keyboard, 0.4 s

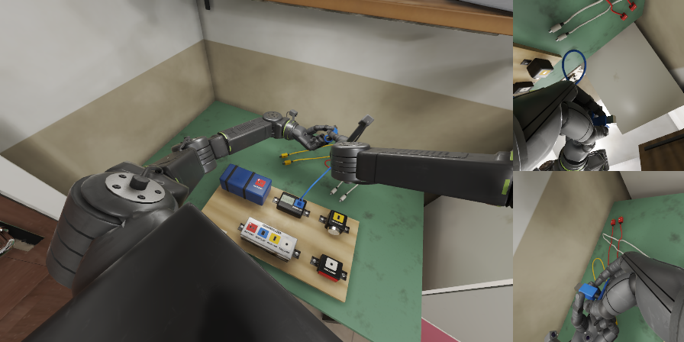R 226 387 413, -23 26 94, 80 60 3, 16, tips 13 19 104, 13 59 105, 6 37 62, -8 34 55, -18 32 50. L 225 388 430, 67 -67 -32, -50 -72 48, 4, tips 9 -27 104, 15 -48 106, 5 -38 53, -9 -36 47, -18 -36 42. Base. Head 40 53. Camera 636, 0 80 60, 100 0 0

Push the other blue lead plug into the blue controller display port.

R> x1 L> x4 thumb -1 0 -1
